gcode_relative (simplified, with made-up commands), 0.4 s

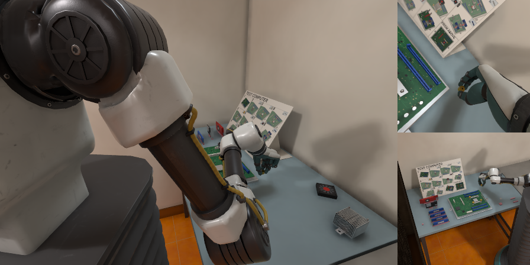R 428 -441 70, 2 -3 -100, 70 -72 4, 8, tips 15 37 124, 24 60 126, 6 59 125, -10 43 56, -22 42 51. Base. Camera -192 -312 510, 90 16 -41, 15 -99 -6

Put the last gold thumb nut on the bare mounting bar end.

G91 G1 X26.8 Y86.3 Z10.2 A-0.3 B0.0 C5.3 S0.0
